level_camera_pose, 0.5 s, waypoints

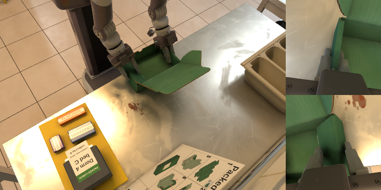R -21 717 495, 44 86 -27, -81 24 -54, 47. L 160 750 605, 35 79 -50, -83 1 -56, 14. Base. Camera 776, 3 88 48, 100 -4 0
R495679374544586473419524446047 L540688401535579450417501444014 B500500500

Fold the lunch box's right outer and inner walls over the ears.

R494686369530578445417494445031 L540689401535578448417500444009
